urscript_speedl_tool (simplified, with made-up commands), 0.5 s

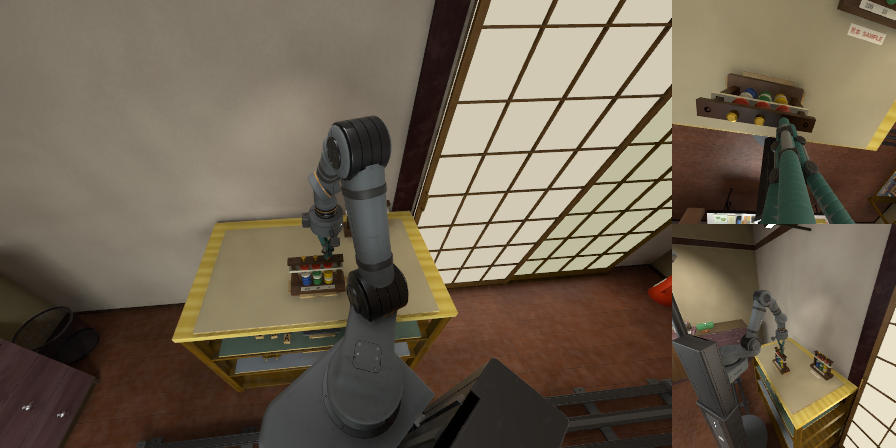R -31 663 534, -1 100 2, 50 -1 87, 2. Base. Camera 866, 0 70 72, 100 0 0

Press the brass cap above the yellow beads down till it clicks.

speedl(in_tool([0.005, 0.004, -0.024, -0.02, 0.02, 0.01]), a=5)
rq_move(255)
set_base([0.000, 0.000, 0.000])
